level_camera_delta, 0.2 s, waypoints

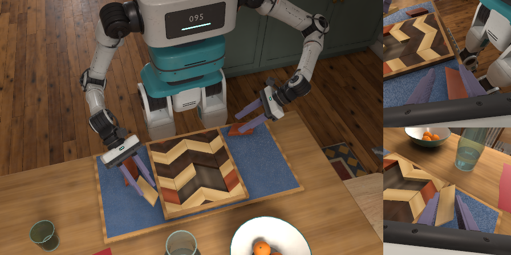R -160 1014 614, 53 63 -57, -73 1 -68, 38. L 177 1025 905, -74 67 -7, -8 0 100, 59. Base. Camera 1105, -1 76 65, 100 1 0

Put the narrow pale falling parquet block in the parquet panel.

R539500468500491499462 L519509517500498500500
